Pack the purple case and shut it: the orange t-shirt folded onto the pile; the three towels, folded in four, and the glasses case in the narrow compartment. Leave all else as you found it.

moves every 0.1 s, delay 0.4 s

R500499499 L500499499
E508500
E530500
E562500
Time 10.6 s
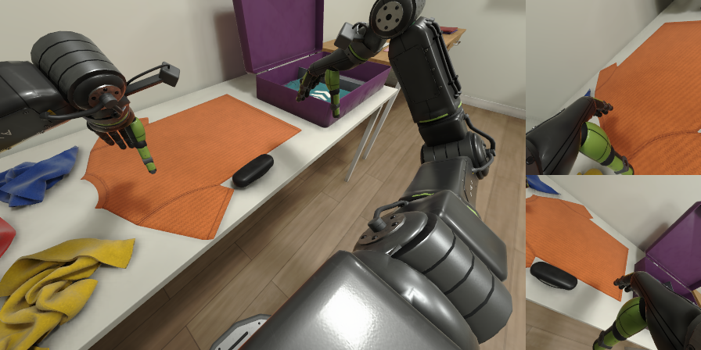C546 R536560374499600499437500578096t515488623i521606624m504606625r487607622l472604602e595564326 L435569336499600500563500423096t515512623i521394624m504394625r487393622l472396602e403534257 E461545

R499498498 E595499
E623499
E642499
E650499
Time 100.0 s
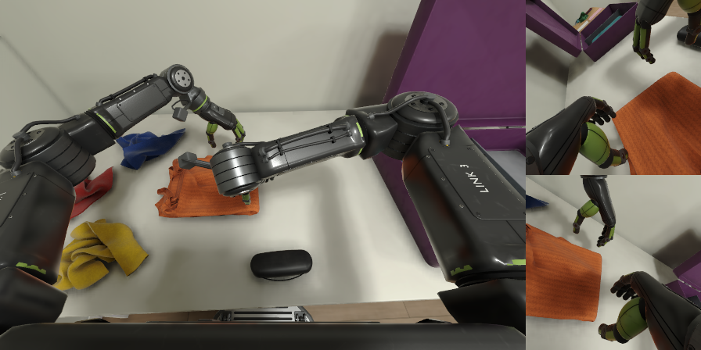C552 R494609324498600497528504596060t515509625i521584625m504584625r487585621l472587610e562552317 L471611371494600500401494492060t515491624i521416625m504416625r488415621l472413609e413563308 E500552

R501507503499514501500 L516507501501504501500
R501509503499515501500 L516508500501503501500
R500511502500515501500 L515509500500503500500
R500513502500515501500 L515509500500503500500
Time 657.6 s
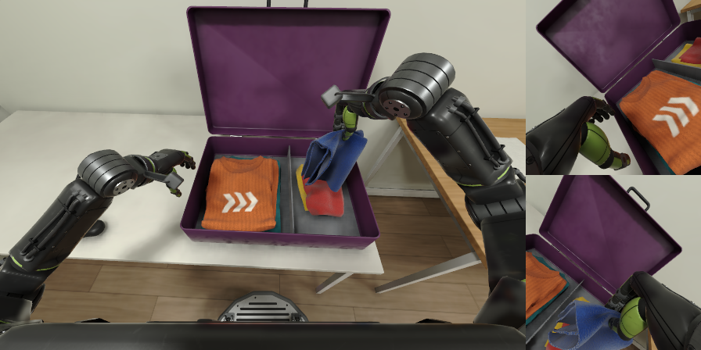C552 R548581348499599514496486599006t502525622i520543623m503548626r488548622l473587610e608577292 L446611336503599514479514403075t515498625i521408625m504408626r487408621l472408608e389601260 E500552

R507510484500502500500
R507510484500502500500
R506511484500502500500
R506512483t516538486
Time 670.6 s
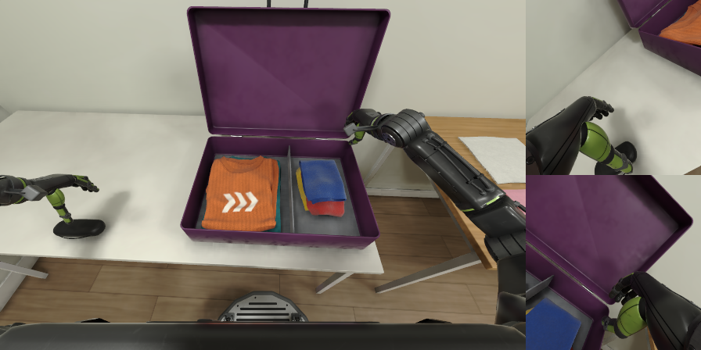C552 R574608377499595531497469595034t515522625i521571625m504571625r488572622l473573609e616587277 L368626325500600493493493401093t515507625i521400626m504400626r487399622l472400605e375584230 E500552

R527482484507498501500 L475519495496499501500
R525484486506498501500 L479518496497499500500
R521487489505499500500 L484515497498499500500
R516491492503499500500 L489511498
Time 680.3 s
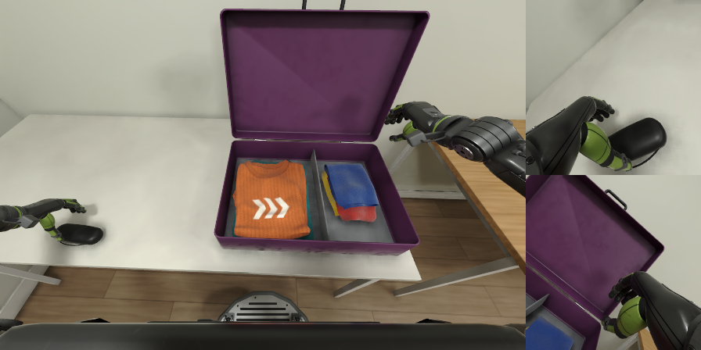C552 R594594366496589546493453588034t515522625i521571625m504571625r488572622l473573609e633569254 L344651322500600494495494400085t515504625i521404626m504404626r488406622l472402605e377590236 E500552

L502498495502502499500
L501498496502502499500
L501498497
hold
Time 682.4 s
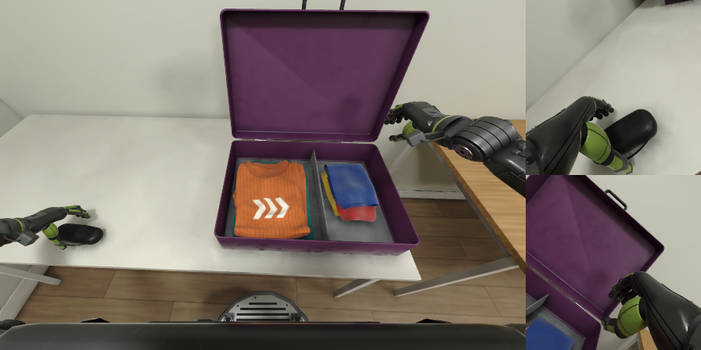C552 R594594366496588546493453588034t515522625i521571625m504571625r488572622l473573609e633569254 L345657318500600500488500401092t515507624i521400625m504400625r487399621l472400604e380595234 E500552

L501500499
hold
hold
Lt500488500i500513500m500512500r500513500l500504502
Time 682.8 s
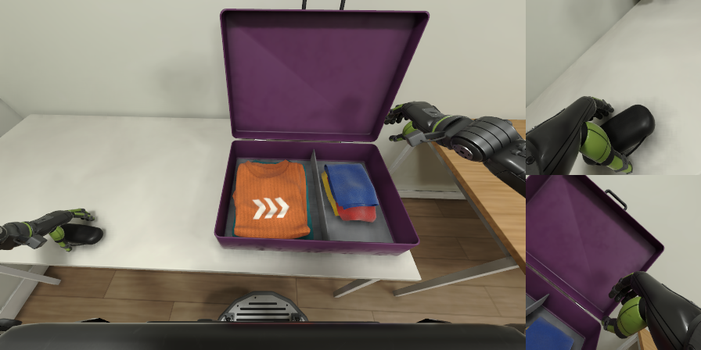C552 R594594366496588546493453588034t515522625i521571625m504571625r488572622l473573609e633569254 L344663318500600500488500401092t515507624i521400625m504400625r487399621l472400604e382597236 E500552

hold
Lt500490500i500512500m500512500r500512500l500504502
Lt500492499m500505500l500511503
Lt500497500i500504500m500505500r500504500
Lt500496500
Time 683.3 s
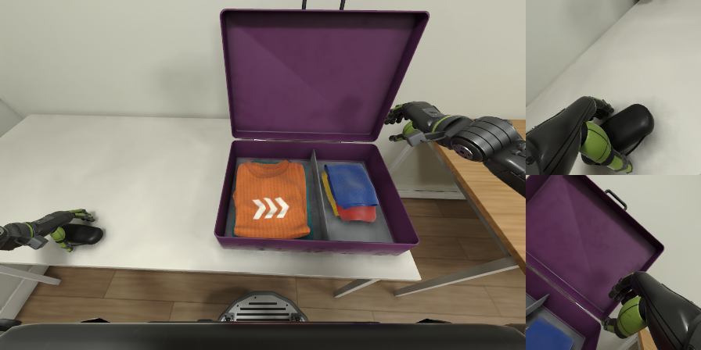C552 R594594366496588546493453588034t515522625i521571625m504571625r488572622l473573609e632569254 L345663318500600500488500401086t515504625i521403625m504403625r487402621l472401605e382597236 E500552

Li500502500m500502500
Lt500493500i500504500m500502500r500506500l500505500
Lt500489500i500506500m500503500
Lr500501500
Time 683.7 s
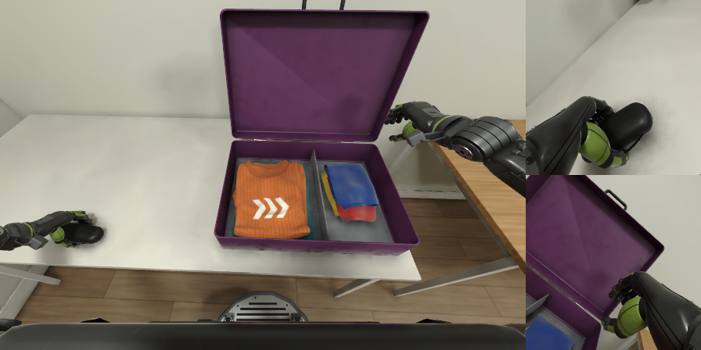C552 R594594366496588546493453588034t515522625i521571625m504571625r488572622l473573609e633569254 L345663318500600500488500401063t515492624i521415625m504414625r487414621l472410608e382597236 E500552

Lt500489499i500506499m500503499r500501500l500503500
Lt500492499i500504499
Lt499494500i500503500m500502500
Lt499496499m500501500r500501500
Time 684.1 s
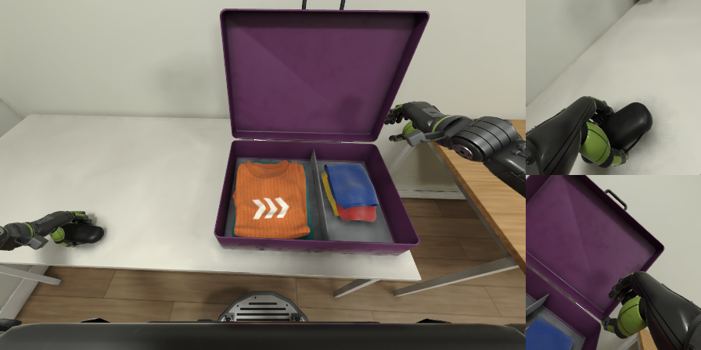C552 R594594366496588546493453588034t515522625i521571625m504571625r488572622l473573609e633569254 L345663318500600500488500401058t516490625i521418625m504417625r487418622l472418609e382597236 E500552

Lt499497500i500502500
Lt499497500i500501500m501500500l501500500
Lt499498500
hold
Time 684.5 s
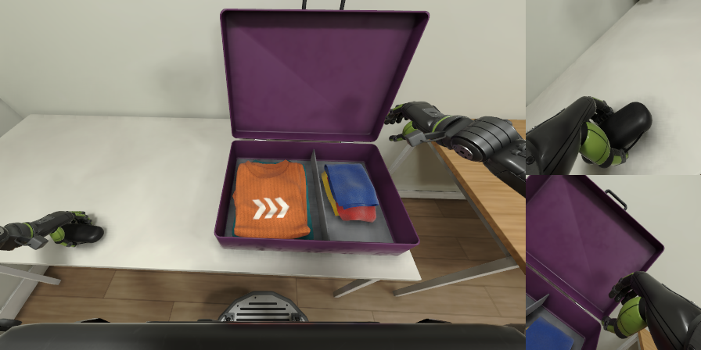C552 R594594366496588546493453588034t515522625i521571625m504571625r488572622l473573609e633569254 L345663318500600500488500401057t516490625i521418625m504418625r487418622l472420609e382597236 E500552

Lt499498500l500501500
Lm499500500
hold
Lt499496500
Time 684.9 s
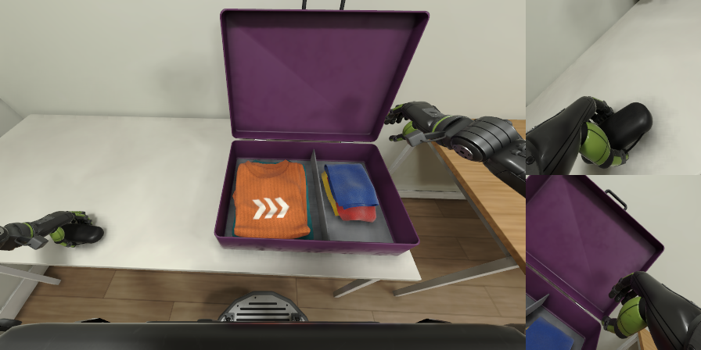C552 R594594366496588546493453588034t515522625i521571625m504571625r488572622l473573609e633569254 L345663318500600500488500401059t516492624i521418625m504417625r487418622l473419609e382597236 E500552

Lt499495500i500502500
Lm500501500
hold
Lt500498500i500501500
L500497499t500501500i500499500m500499500r500501500
L500496499t500502500i500498500m500497500r500498500l500498500
L500494499t500502500i500498500r500497500
L500494499l500498500
L500495498t500499500i500497500m500498500r500497500l500494500
Lt500499500i500498500m500499500
hold
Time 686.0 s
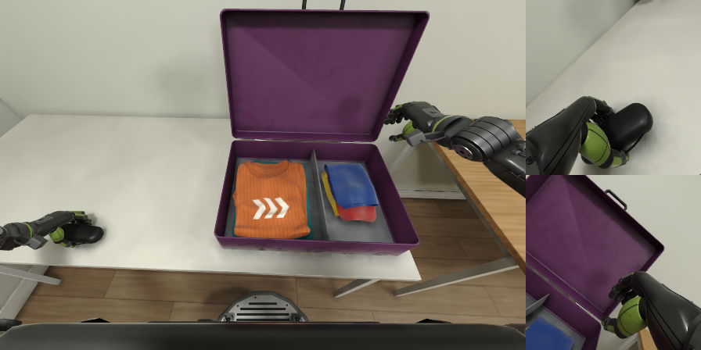C552 R594594366496588546493453588034t515522625i521571625m504571625r488572622l473573609e633569254 L345663318500600500488500401061t515493625i521417625m504416625r487418622l473419609e382597236 E500552

Ll501500501
Ll500500501
Ll500499500
Lt500495500i500505500m500505500r500505500l500503500
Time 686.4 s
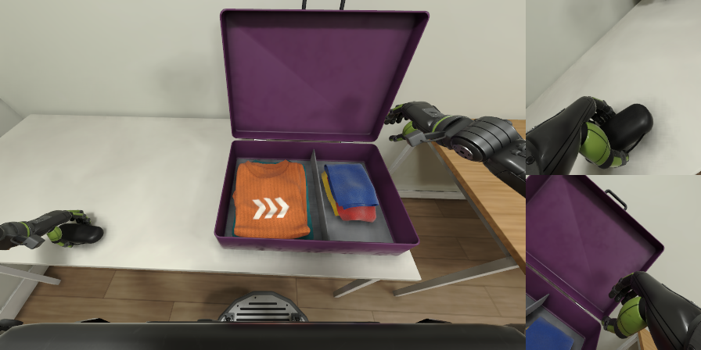C552 R594594366496588546493453588034t515522625i521571625m504571625r488572622l473573609e632569254 L344661318500600500488500401064t515493625i521414625m504414625r487414622l472414609e381596235 E500552

Ll500502500
Li500505500m500505500r500505500l500500499
Li500501500m501500500r500505500l499503498
Lt500491500i500503500m500501500r500501500
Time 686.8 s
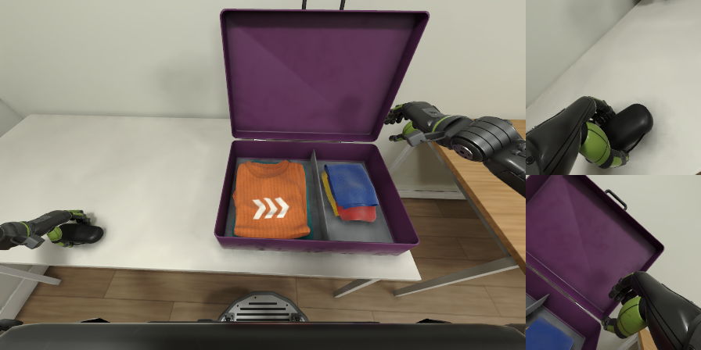C552 R594594366496588546493453588034t515522625i521571625m504571625r488572622l473573609e633569254 L344661318500600500488500401064t515493624i521414625m504414625r487413622l473412610e381596235 E500552

Lt500485499i500506500m500502500r500501500
Lt500484498m500503499
Lt500484498i500508499m500505499l500501500
Li500509499
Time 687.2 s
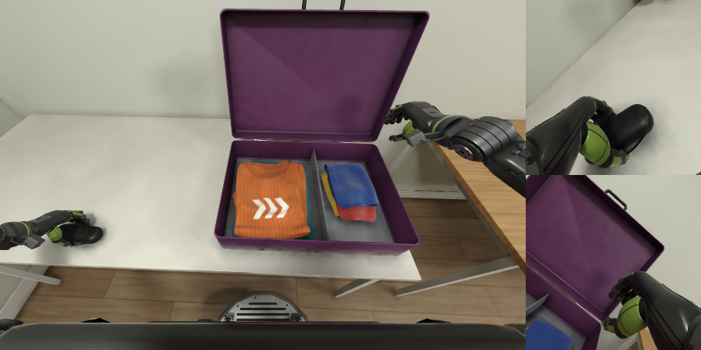C552 R594594366496588546493453588034t515522625i521571625m504571625r488572622l473573609e633569254 L344661318500600500488500401059t515491625i521417625m504417626r487418622l474417611e381596235 E500552

hold
Lr501503500
hold
hold
